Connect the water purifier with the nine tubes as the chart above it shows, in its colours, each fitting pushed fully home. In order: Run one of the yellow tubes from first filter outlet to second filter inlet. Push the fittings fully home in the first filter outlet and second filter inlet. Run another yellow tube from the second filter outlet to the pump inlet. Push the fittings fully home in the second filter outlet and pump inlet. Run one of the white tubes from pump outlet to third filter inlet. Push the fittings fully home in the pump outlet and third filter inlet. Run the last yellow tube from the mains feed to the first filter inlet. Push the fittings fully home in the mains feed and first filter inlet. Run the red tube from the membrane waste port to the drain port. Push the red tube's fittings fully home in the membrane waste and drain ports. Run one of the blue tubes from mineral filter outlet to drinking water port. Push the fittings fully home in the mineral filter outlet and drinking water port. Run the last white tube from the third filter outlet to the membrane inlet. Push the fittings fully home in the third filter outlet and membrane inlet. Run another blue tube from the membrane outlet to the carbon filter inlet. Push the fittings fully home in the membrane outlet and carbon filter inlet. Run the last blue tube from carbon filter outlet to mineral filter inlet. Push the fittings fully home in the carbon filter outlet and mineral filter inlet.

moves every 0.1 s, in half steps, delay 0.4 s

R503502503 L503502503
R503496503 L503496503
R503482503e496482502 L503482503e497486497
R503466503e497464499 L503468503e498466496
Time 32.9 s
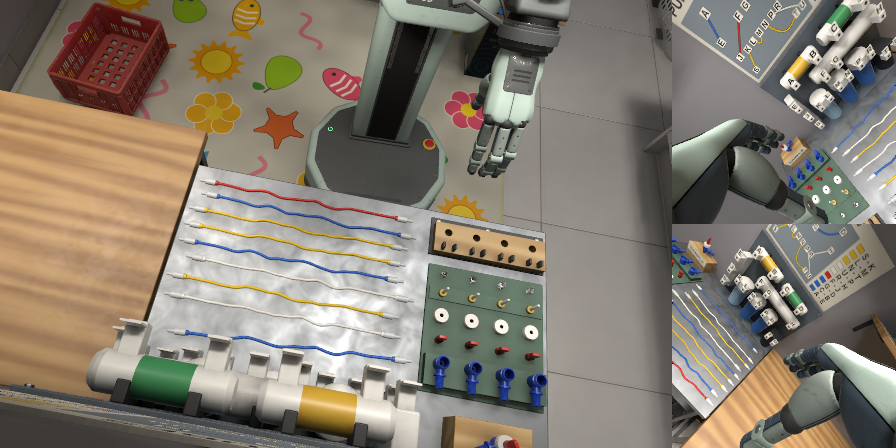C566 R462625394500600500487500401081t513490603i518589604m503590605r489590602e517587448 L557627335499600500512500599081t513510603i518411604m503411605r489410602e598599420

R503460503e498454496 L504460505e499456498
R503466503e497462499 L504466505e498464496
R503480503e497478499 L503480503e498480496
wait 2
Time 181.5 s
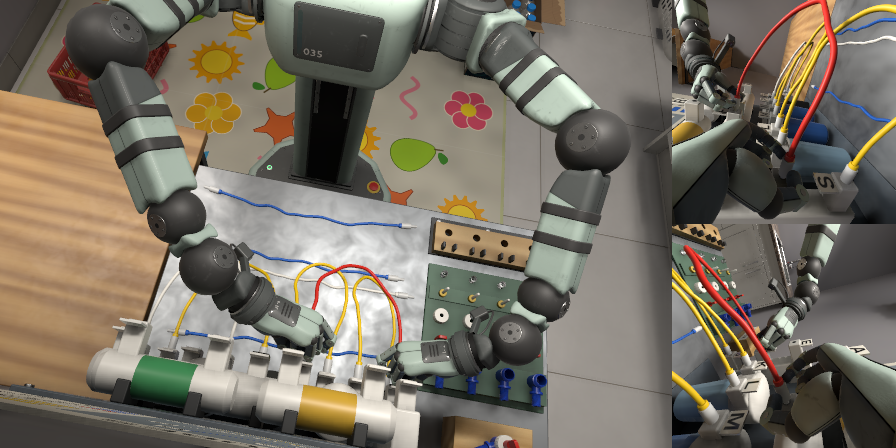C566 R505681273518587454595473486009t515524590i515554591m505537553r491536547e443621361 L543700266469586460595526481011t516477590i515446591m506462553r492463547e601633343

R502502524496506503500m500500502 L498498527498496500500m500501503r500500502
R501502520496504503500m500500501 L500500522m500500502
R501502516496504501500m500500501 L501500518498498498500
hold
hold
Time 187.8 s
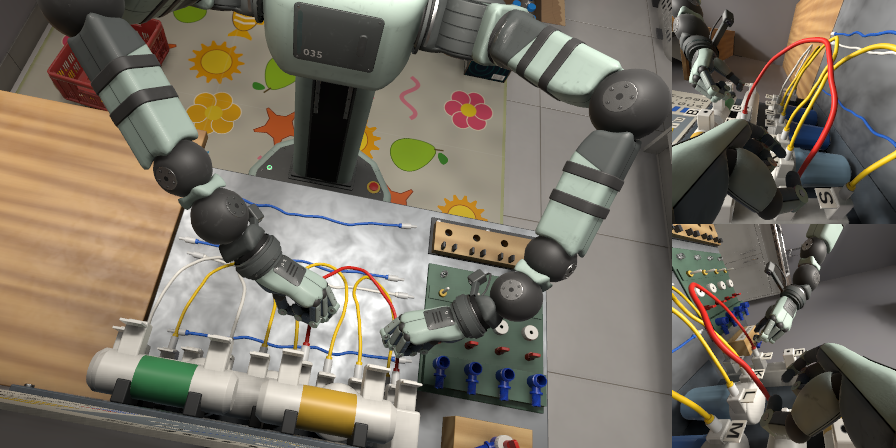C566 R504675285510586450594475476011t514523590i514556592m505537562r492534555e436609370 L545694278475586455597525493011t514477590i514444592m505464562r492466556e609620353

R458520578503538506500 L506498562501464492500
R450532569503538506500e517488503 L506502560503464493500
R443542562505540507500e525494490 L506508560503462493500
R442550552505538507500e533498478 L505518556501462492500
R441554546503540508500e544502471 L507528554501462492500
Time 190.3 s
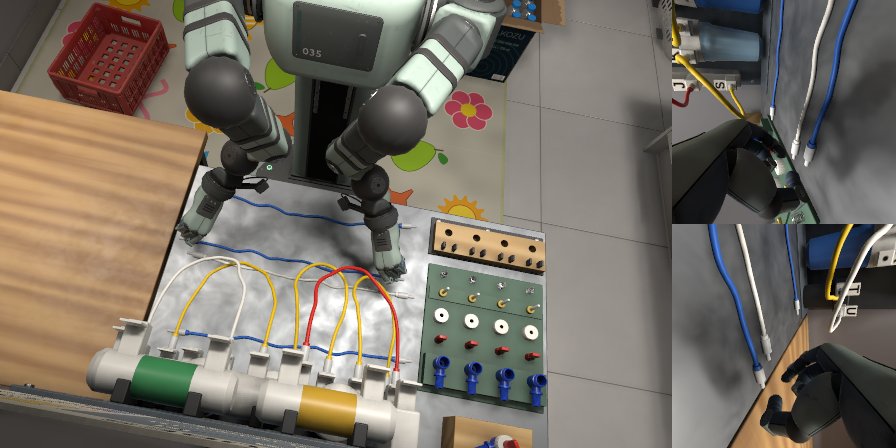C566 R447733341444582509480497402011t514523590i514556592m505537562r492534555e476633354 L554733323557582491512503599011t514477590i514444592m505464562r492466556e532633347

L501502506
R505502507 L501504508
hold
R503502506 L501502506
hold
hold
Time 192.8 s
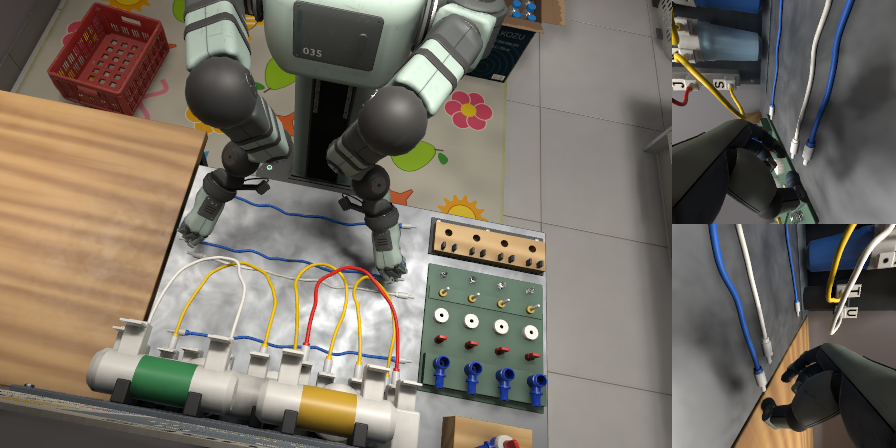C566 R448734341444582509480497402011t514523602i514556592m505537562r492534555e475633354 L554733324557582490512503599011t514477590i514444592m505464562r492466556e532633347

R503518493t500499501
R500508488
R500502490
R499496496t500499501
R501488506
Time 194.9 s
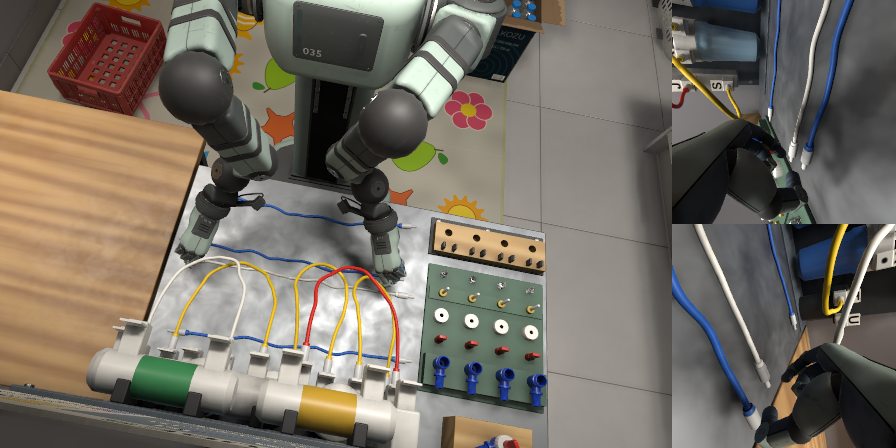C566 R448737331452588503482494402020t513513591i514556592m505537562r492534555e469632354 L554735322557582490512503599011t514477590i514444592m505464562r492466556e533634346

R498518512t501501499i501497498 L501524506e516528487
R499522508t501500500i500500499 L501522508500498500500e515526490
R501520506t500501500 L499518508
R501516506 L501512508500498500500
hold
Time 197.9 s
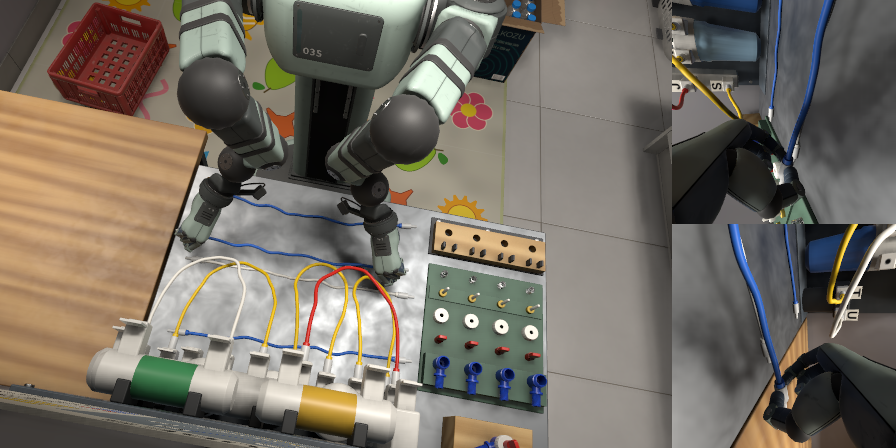C566 R446734338443582507482496402003t515528590i515549591m506537554r492534549e474633354 L553734322557582491512502599002t515472590i515452591m505464554r492466549e536634344

R511452506499478496500 L502454510501522504500
R519436507499470494500 L503438508501530506500
R531428503497466494500 L505432505501534508500
R540426498497464494500 L507434503499536508500
R549426492497464492500t500507497i501493497r500501499 L506436501499536508500
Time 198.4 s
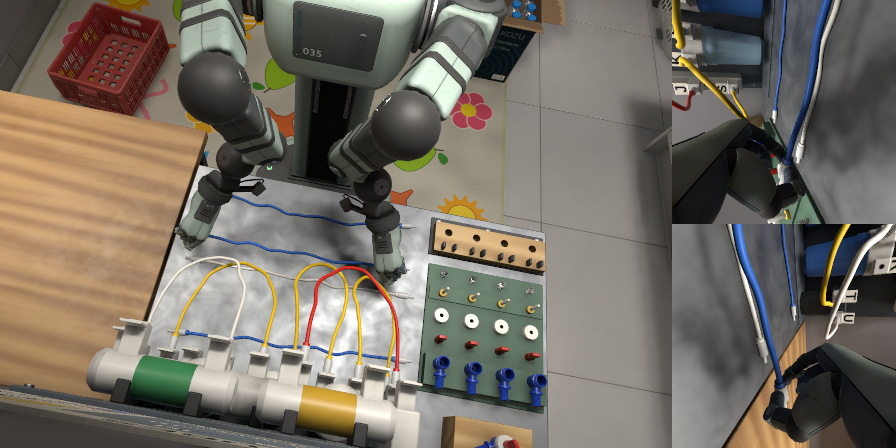C566 R447731337443582505486497401003t515528590i515549591m506538553r492535547e474630354 L554731321556582488516503599003t515472590i515452591m505463553r492465547e537631345

R553426489497464492500 L504436499499536506500
R557426489497464494500 L501438494499536506500
R561426486497464494500 L500438488501536508500t500493497
R562424484497464492500 L502436489499536508500t501491496i502508495
R564424483497464492500e386486557 L501436494497536509500t501490495i502509494e708546572
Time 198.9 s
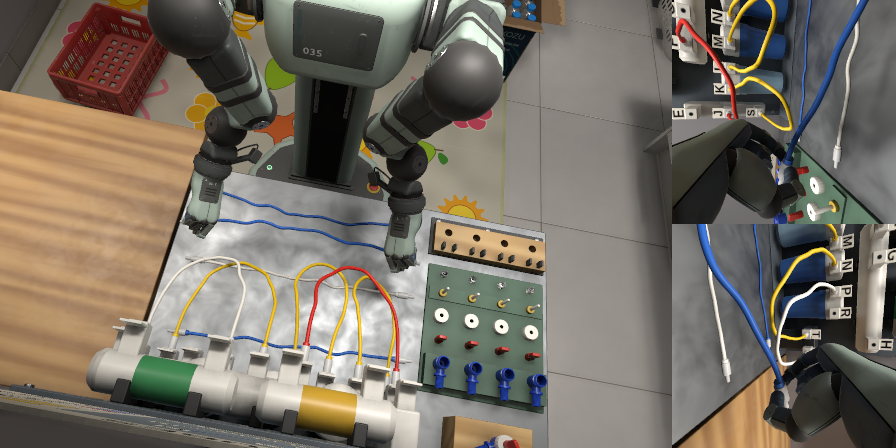C566 R453714335448585489514495401003t515528590i515549591m506538553r492535547e467607364 L554715320546585475542504591003t515472590i515452591m505463553r492464547e552610348

R564424483497464494500e404500546 L495438497499538506500t502488495i502511494e657558568
R564426482497464494500 L490440500501538506500t502487494i502512493
R567426479499464494500 L491438493499538506500t502486493i502513492
R569426479499464494500 L494440487499536506500i501513491
R571428476497464494500 L493444485499534506500
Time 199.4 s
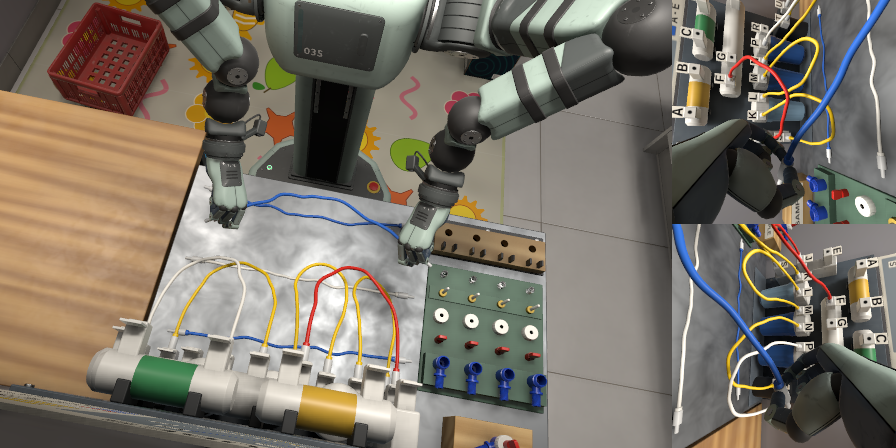C566 R470692329462587469547490412003t514528590i515549592m506538553r492536546e446592383 L555696315528587460570510570002t515472590i516452591m505463553r492464547e607603363

R573428476497466492500 L493446485501534506500
R573432474499468492500 L492448485501534506500
R574434472499466494500 L492450485501534506500
R576438469497466494500 L491454481499532508500
R578444467497468494500 L489460480499530508500
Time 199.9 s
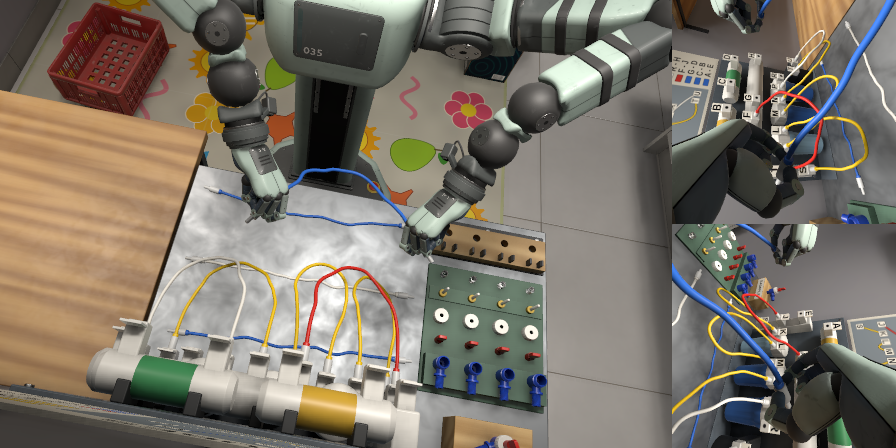C566 R488672322478588458572485432003t513528590i515549592m506538553r492536546e434590393 L552680312508588453589515543002t514471590i515452591m505463553r492464547e629615379

R581452461499470494500t502509497i502491495 L490470473499530506500
R580462455499470492500t502510496i502490494 L489480469501532506500
R578474447497470492500t502512495i502488493 L488494461501532506500
R575490439497470492500t503513494i503487492 L486510454501528506500
R564510433499476494500t503514492i503486490 L487526445499522504500
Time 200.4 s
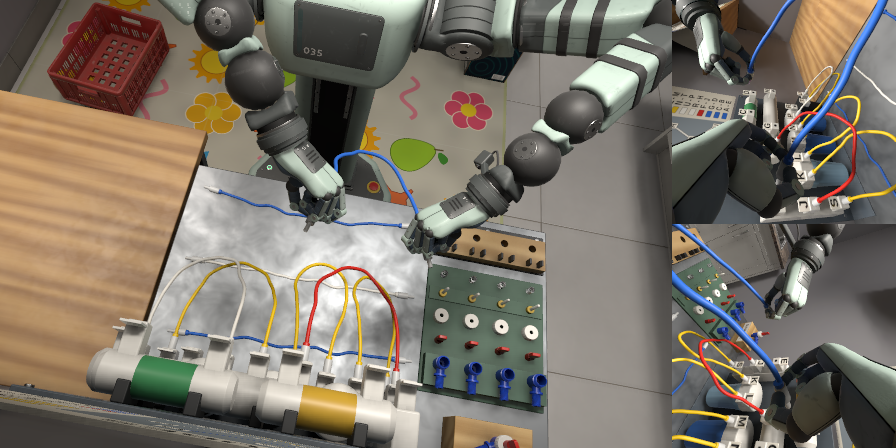C566 R508655312496588452588480457003t513528590i515549592m506538553r492536546e437590390 L549668307488588454597521514002t514471590i515452591m505463553r492464547e631617381

R544524432499484496500t503515492i501485490 L492534440499516504500
R522528446 L496534450
R504526465498498498500 L498528464500502500500
R498514486 L498514486
Rt503513494i502487491 Lt502488494i502512492m500499499
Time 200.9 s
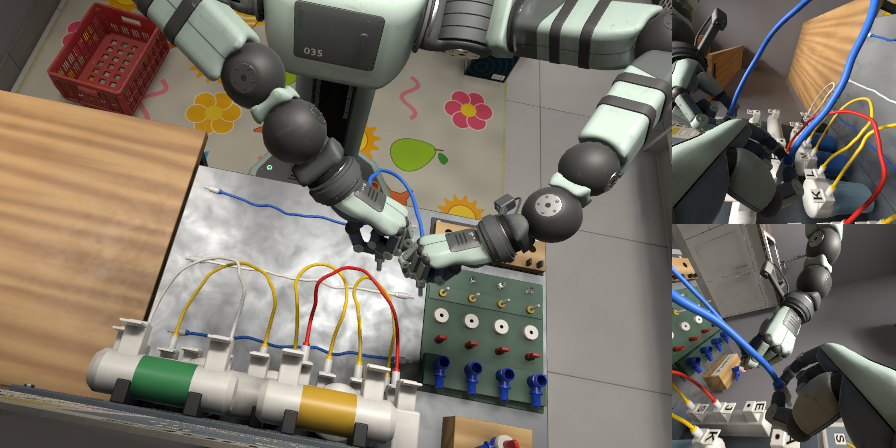C566 R529649296513587452595475481002t513529590i515548592m506538553r492536546e449597375 L545667295472587459596525488002t514471590i515452591m505463553r492464547e624615370

Rt503508496i501491494 L501498506t502489495i502510493
Rt503506498i501493496 Lt502494498i501506497r500499499
Lt502495498
hold
hold
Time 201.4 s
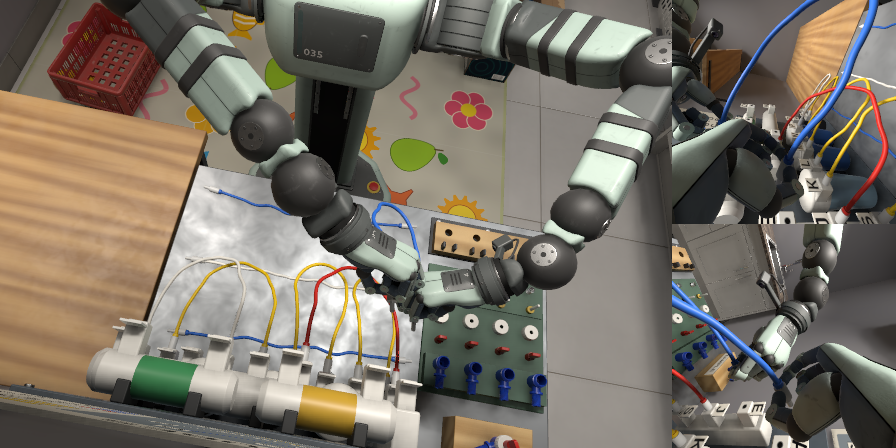C566 R532654287515586452595475484002t513529590i516548592m506538553r492536546e454603369 L545673286470587460595526484002t514471590i516452591m505462553r492464547e618617362

hold
hold
hold
hold
hold
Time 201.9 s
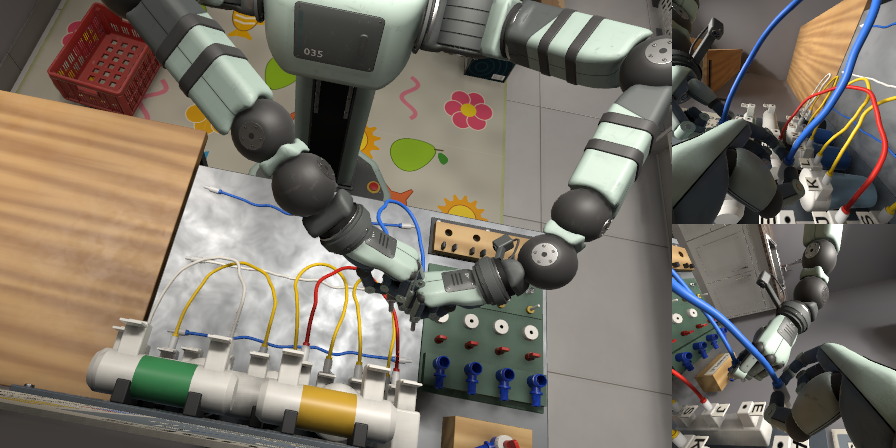C566 R532655287515586452595475484003t514528590i516548592m506538553r492536546e454603368 L545674285470587460595526484003t515472590i517452591m505462552r492463546e618618362

R495506495502502500500 L499504496
R492512485504504499500 L497510484502498500500
R487520472506504499500 L497520470
R486522464506506497500 L498524462502496500500
R486522462506506497500 L498524460502496500500t502493497i500507496
R487518468504504499500 L497518466t502491496i500508495
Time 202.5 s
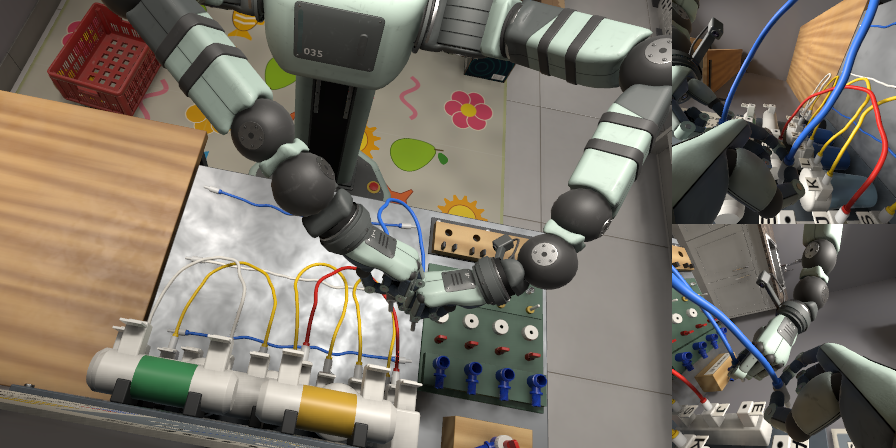C566 R532655286515587452595475484003t514528590i516548592m506538553r492536546e455603368 L545674285470587460595526484003t515472590i517452591m505462552r492463546e618618362

R488512478502502500500 L496510476500498498500t501494498i500506497
R491504483t502509496i501491494 L497504482i501505497
R494502491t502507497i501492495 L496498488t501494497
R495502495500502500500i501493495 L497500494
hold
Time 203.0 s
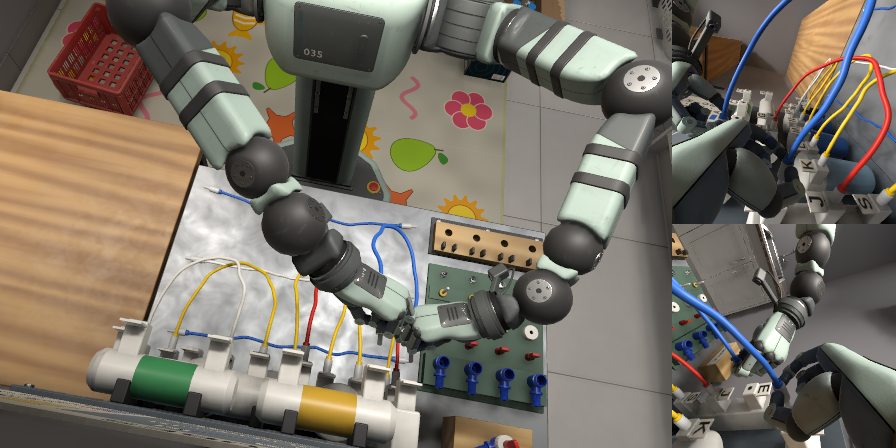C566 R529660276514589456594475478003t514528590i516548592m506538553r492536546e458609363 L544679274471587461596526487003t516472590i515452591m505462552r492463546e612621354

R497500505
L501498504
hold
hold
L499500506
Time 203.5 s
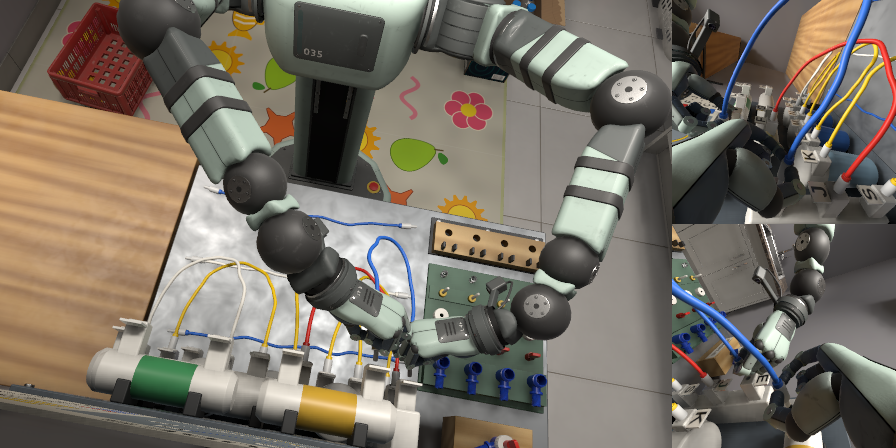C566 R527661272513589457594475477003t515528590i517548591m506538553r492536546e460612361 L544680270472588461596525487003t516472590i515452591m505462552r492463546e609622351

hold
hold
R495502505
hold
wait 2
R497500507 L499500504
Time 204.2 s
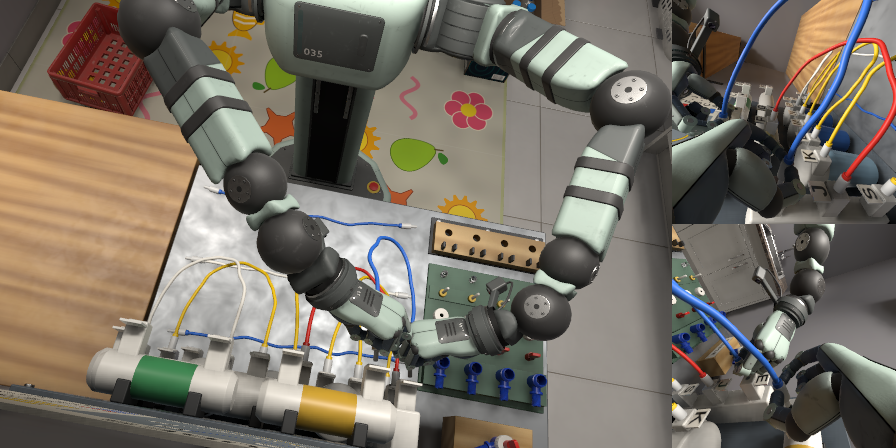C566 R527661272513589456594475477003t515528590i517548591m506538553r492536546e460612361 L544680270472588461596525487003t516472590i515452591m505462552r492463546e609622351

R499500504 L497500505
L495500505
R499502504 L494500503
R496502503 L496500501
R496502501 L496500501
R496502501 L498500498
R496500501 L498498498
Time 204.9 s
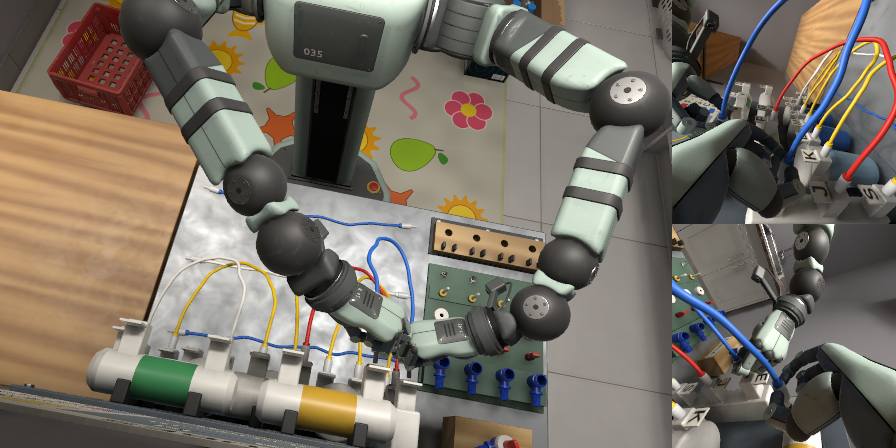C566 R527661271513589456594475477003t515528590i517548591m506538553r492536546e460612361 L543680270472588461596525487003t516472590i515452591m505462552r492463546e608622351

hold
hold
hold
hold
L501500504
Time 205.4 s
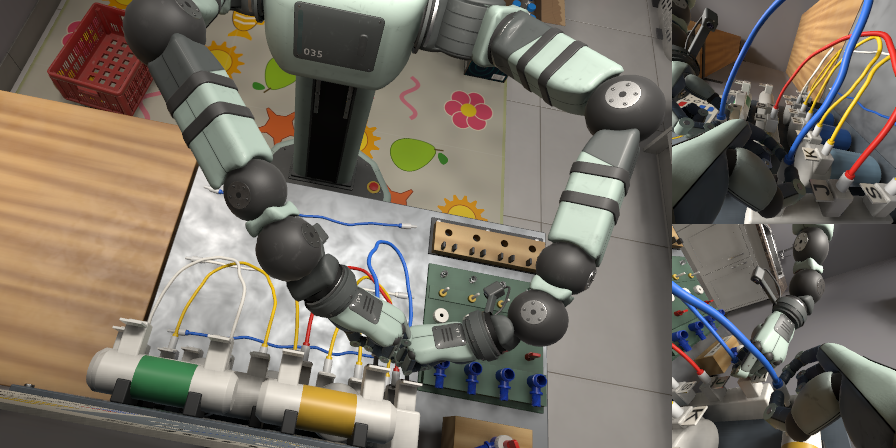C566 R527661270513589457594475477003t515528590i517548591m506538553r492536546e461614360 L543680269472588461596525487003t516472590i515452591m505462552r492463546e607623350

hold
R496504503498500500500 L503500504
R496504501496502501500 L502500502t499494497
R494504499t502509497i500491495 L504500497
R491502497t502510496i500490494 L503500495t500493497i501507497
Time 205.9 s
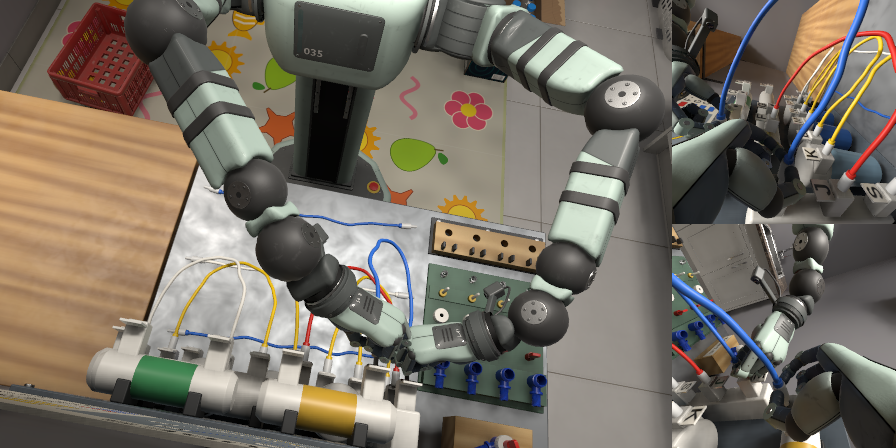C566 R527660270513589456594475477003t515528590i517548591m506538553r492536546e461614360 L543680269472588461596525487003t516472590i515452591m505462552r492463546e607623350

R489504494t502512495i501489493 L501500494t501491496i502508496
R487504492t502513494i503487492 L501502492t501490496i502510495
R487504492t501514493i503486491 L500500490t501489495i502511493
Rt501515493i503485490 L499500492t501488494i502513492
R490504500 L498500498500498500500t501487494i502514491
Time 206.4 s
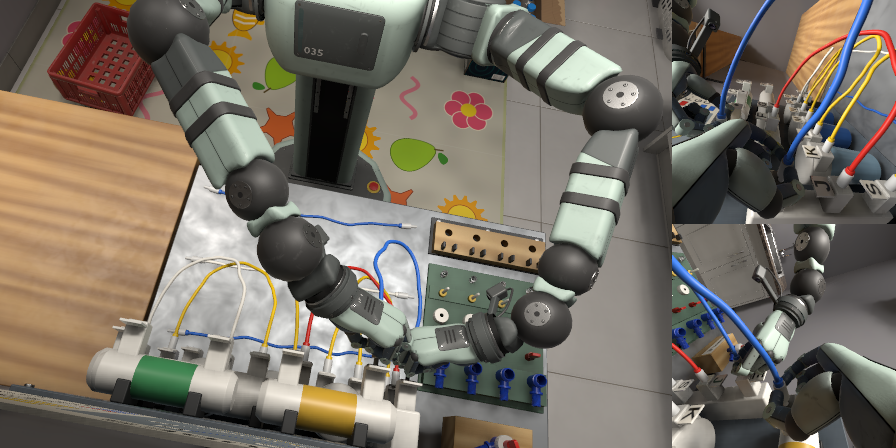C566 R527660269513588455594475478003t516528590i515549591m506538553r492536546e462614360 L544680268472588461596525487003t515472590i515451591m505462552r492463546e606624349

R492504503 L498500500
R493504507 L499498504
R493504507 L499498506
L499498508
hold
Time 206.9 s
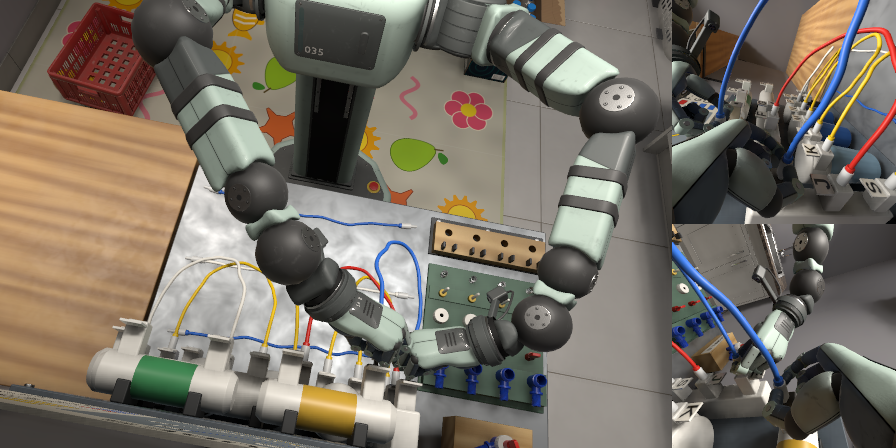C566 R527660268513588455594475478002t516529590i516549592m506538553r492536546e463615360 L543680267472588461596525487002t515471589i515451591m505462552r492463546e605624348

L499498506t502489495i503513492
Lt501494498i502509495
Lt501496499i502507496
hold
L497498505i501507496
hold
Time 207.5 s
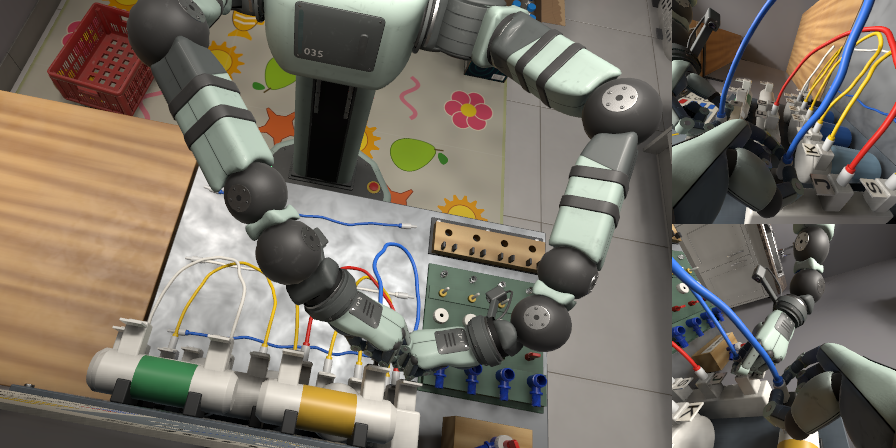C566 R527661268513588455594475478002t516529590i516549592m506538553r492536546e462614360 L543680267472588461596526488002t515471589i515451591m505462552r492463546e606624349

hold
hold
L497498505t501492496i501508495
Rt500514493i503484489 L496498503
L498498498t501490496i501510495
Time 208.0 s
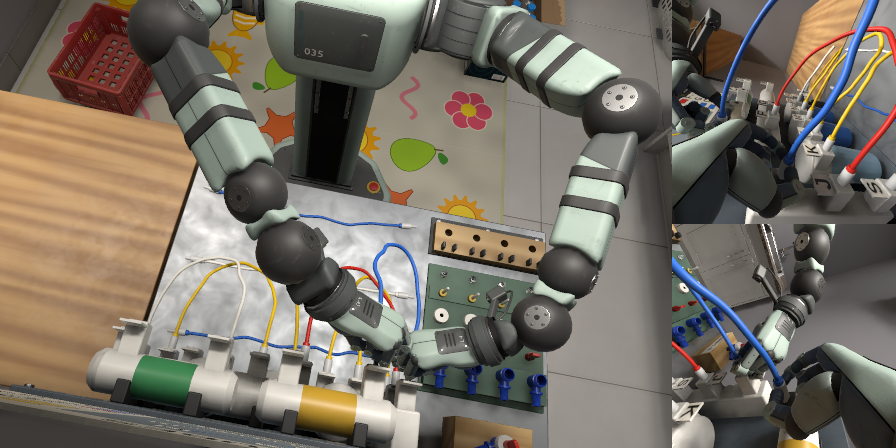C566 R527661268513588455594475478002t516529590i516549592m506538553r492536546e462614360 L543680267472588461596526488003t515472590i516452591m505462552r492463546e606624349

L499500494t501489495i502512493
L501500492t501487494i503513492
Lt500485493i503515490
Lt501483492i504517489
L500500502t501482490i504519487
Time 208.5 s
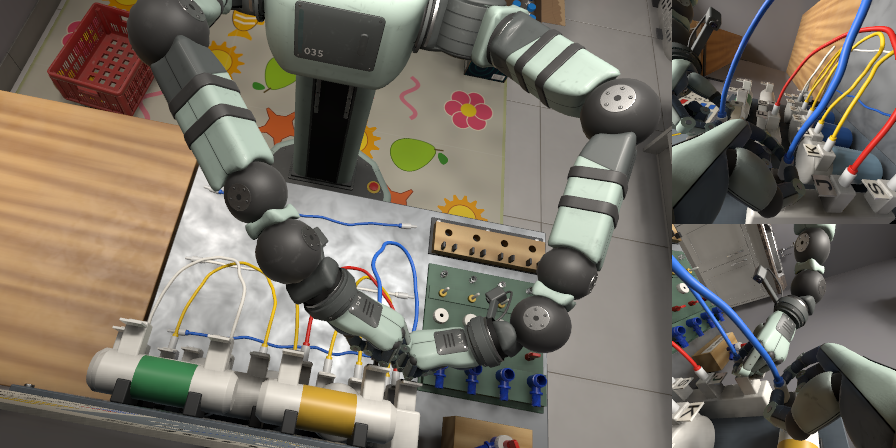C566 R527661269513588455594475477002t515529590i516549592m506538553r492536546e462614360 L543680267471588462596526487003t516472590i515452591m505462552r492463546e606624349

L501500506t501481489i504520486
L499500508
Li504519485
Lt501483491i504518487
Lt500487494i503514490
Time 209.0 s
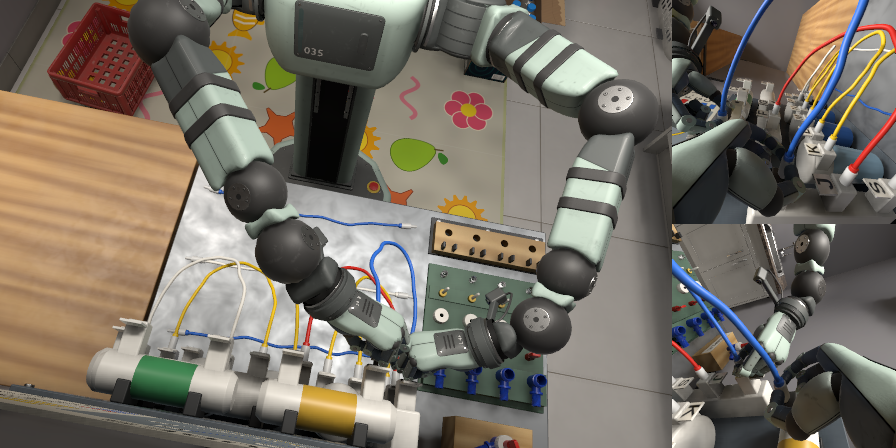C566 R527661269513588455594475477002t515529590i516549592m506538553r492536546e462614360 L543680266471588461596526487002t516471590i516451592m505462552r492463546e605624348

Lt500492497i502510494m500500499
R495502505t501510495i502487491 Lt500494498i502508496
Rt500504499i500495498 Lt500498499i500503499m500500501
Rt500499500i499500500 Lt500500499i498500500m500500501
Ri500501500 Li499499499
Rt500499500i500501500 Lt500500499
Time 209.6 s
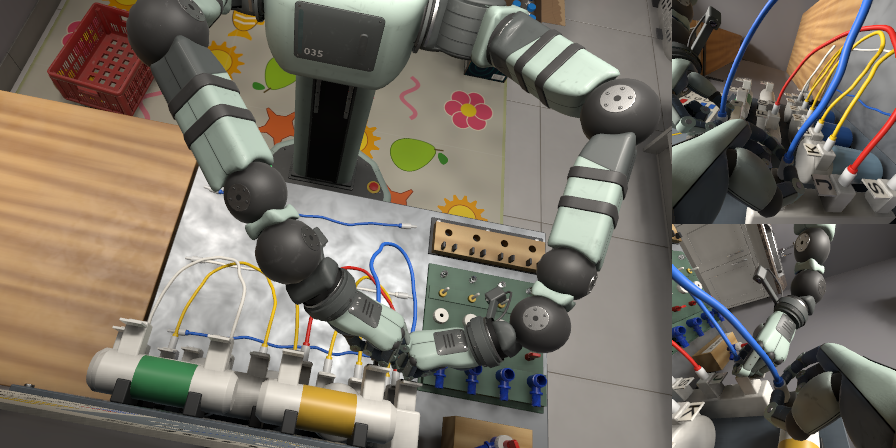C566 R527661269513588455594475477002t515529590i516549592m506538553r492536546e462614360 L543680267472588461596526488002t515471590i516452592m505462552r492463546e606624349

Ri500501500 Li500499500
Rt500497500i500503500 Lt500502500i499497500
Rt500496500i500504499 Lt500504500i499495500
Ri500503500 Li500497500
Rt500499500 Li500499500
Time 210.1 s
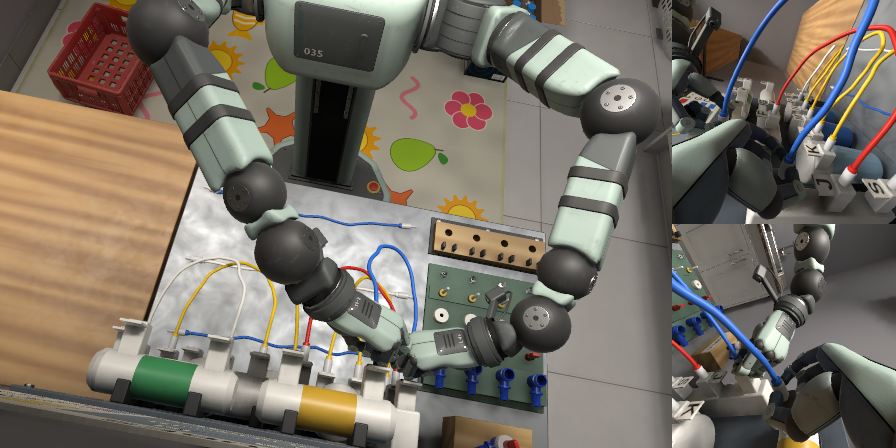C566 R527661268513588455594475477004t515527591i516550592m506538553r492536546e462614360 L543680267472588461596526488005t515473590i515451592m505462552r492463546e606624349

R498502511t500501500 L499500508t499500500i500499500m500501503r500502503
R499502516496498501500 L503498516496502501500t499498501m500502506r500501504
R500502524494496499500m500499504r500499503 L504498524494502501500m500502506r500501504
R503500530492494499500i499500500m500500505r500498505e496526487 L503498528492502501500m500500506r500501505
R503502530492494501500m500500505r500498506 L503498528492502501500m500500504r500501504e499520492
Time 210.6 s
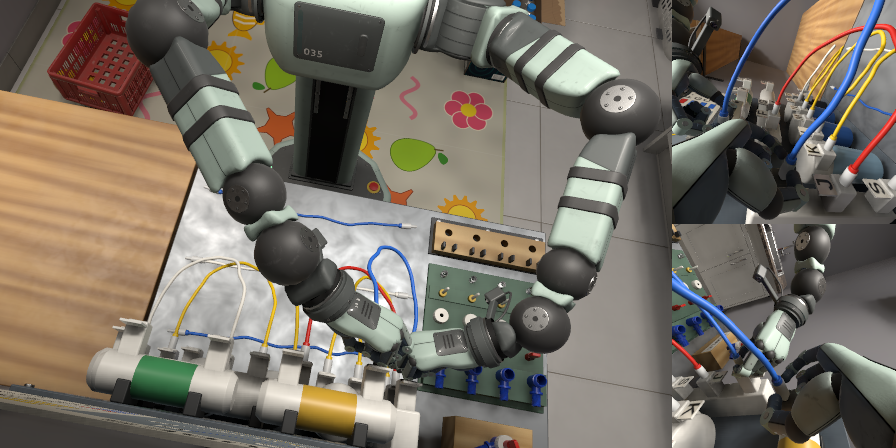C566 R527661268513588455594475477010t515524590i515554592m506538553r492536546e462614360 L543680267472588461596526488011t515477590i515446592m505462552r492463546e606624349

R499504518m500500505r500499505 L501500520r500501504
R500502510498500500500t500499500m500500504r500500504
Rm500499504 Lm500500501
hold
Rt499501500i500498499 Lt500499500i500502500
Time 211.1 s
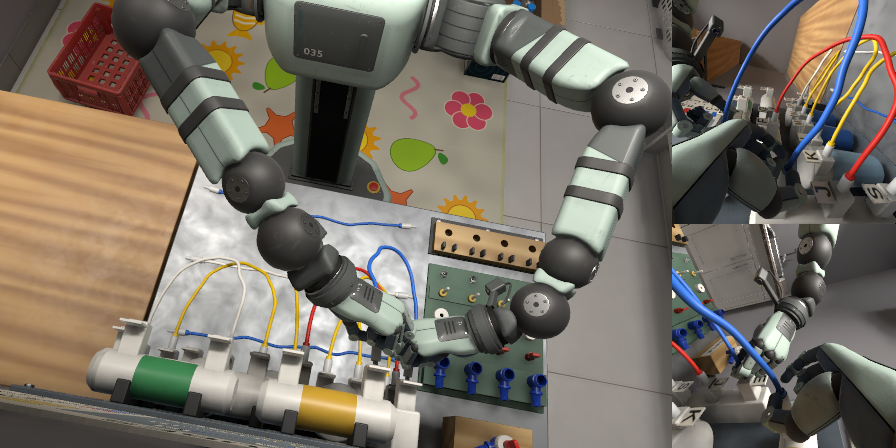C566 R528661272514586451595474482009t515525590i515554592m506537557r492534551e458612361 L543680271470585457595526485009t515476591i515445592m505464561r492465553e610623352

R497500507500500498500t500505500i501494500 L501500506498500498500t500496500i500505500
R499500506 Li500505500
Ri501495500 Li501505500
Ri501494500 Lt500498500i501505500
Li501505500
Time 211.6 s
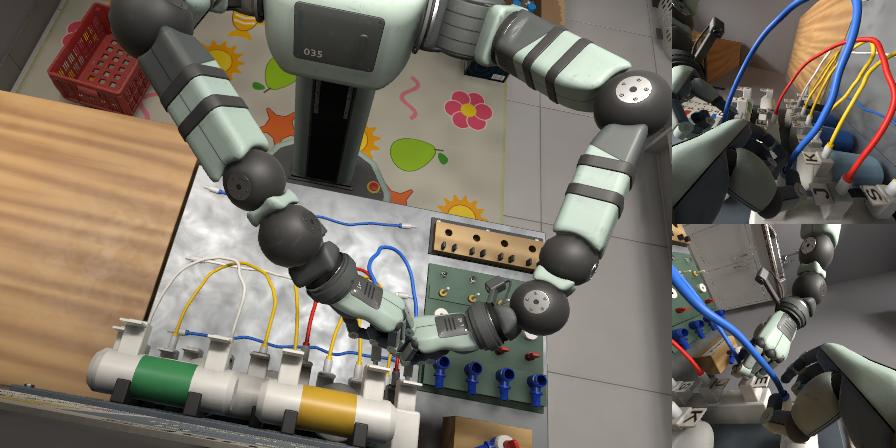C566 R528661273514586450595474482009t515524590i515554592m506536562r492534555e458612362 L543680271470585457595526484008t515475591i515446592m505464562r492466555e611623352

Rt499503500i500495499 L499500506t500497500i501505500
Rt499504500i500495499 Lt500496500i501505499
R497500505t500505499i501494498 L499500504t500495499i501506498
R496500499t500500499 L498498498t499497499
R495502495t500504498i501495497 L497498494t500494496i500506496m500500499
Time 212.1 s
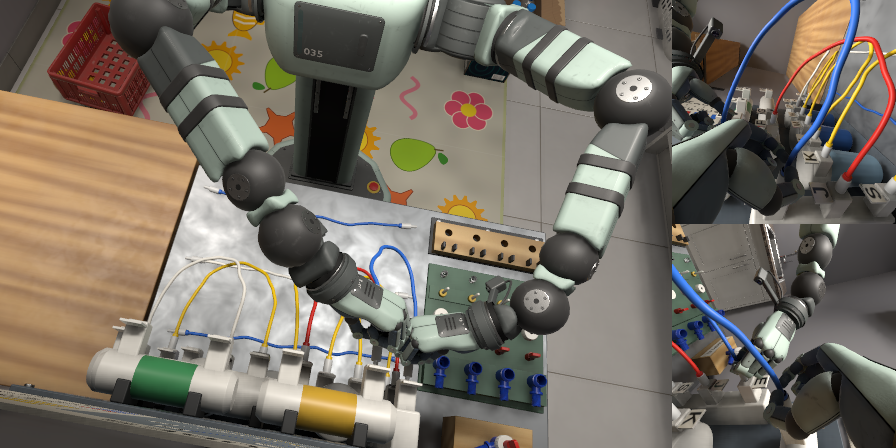C566 R528661273515585450595474482000t515529591i516546592m506536562r492534555e457612362 L544680271470585457595526484001t515471591i516453592m505464562r492466555e611623352

R493502495t500510495i501491494m500500498r500500498 L497500494t500489493i501511492m500500498r500500498
Rt501516492i503488490m500500497 Lt501484491i502514490m500500497
Rt501516491i502487489r500500498 Lm500500497r500500498
Rm500500497r500500498 L499500496m500500497r500500498
Ri503486490m500500497r500500498 Lm500500497r500500498
